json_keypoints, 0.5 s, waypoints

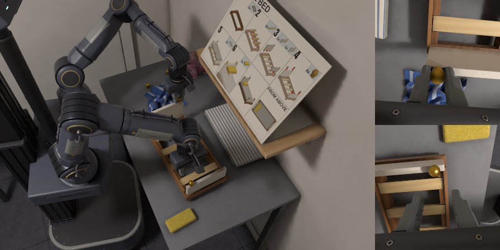R 446 -287 952, 0 0 -100, -95 -31 0, 38. L 478 53 932, 1 0 -100, -95 -31 0, 19. Base. Camera 320 -866 2019, 12 58 -81, 98 -20 1
{"right": {"points": [446.2, -286.7, 1072.3, 473.9, -277.7, 952.4, 419.1, -295.5, 952.3]}, "left": {"points": [476.8, 53.2, 1051.7, 459.2, 46.8, 931.7, 495.8, 58.7, 931.8]}, "base": [0.0, 0.0, 0.000]}

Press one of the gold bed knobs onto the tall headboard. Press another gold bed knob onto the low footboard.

{"right": {"points": [446.2, -286.6, 1072.6, 473.9, -277.7, 952.7, 419.2, -295.4, 952.5]}, "left": {"points": [477.0, 53.0, 1056.1, 467.2, 49.7, 936.2, 486.7, 56.0, 936.1]}, "base": [-0.1, 0.1, 0.000]}
